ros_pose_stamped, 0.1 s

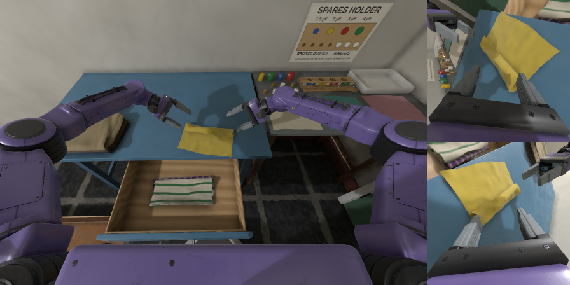R 595 -93 889, 3 80 -60, 38 55 75, 73. L 610 136 890, -8 -79 -61, -31 60 -74, 76. Base. Head 0 55. Camera 123 0 1399, 57 0 -82, 0 -100 0
right_pose: {position: {x: 0.5946, y: -0.0934, z: 0.8894}, orientation: {x: -0.177, y: -0.877, z: -0.440, w: 0.074}}
right_gripper: {position: 0.0734}
left_pose: {position: {x: 0.6096, y: 0.1358, z: 0.8899}, orientation: {x: 0.123, y: -0.889, z: 0.428, w: 0.102}}
left_gripper: {position: 0.0756}
base: {forward: 0.0000, left: 0.0000, turn_left: 0.000}
head: {pan: 0.000, tilt: 0.959}

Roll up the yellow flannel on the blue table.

right_pose: {position: {x: 0.5938, y: -0.0936, z: 0.8861}, orientation: {x: -0.253, y: -0.851, z: -0.445, w: 0.114}}
right_gripper: {position: 0.0764}
left_pose: {position: {x: 0.6104, y: 0.1366, z: 0.8858}, orientation: {x: 0.190, y: -0.868, z: 0.435, w: 0.144}}
left_gripper: {position: 0.0776}
base: {forward: 0.0002, left: 0.0000, turn_left: 0.000}
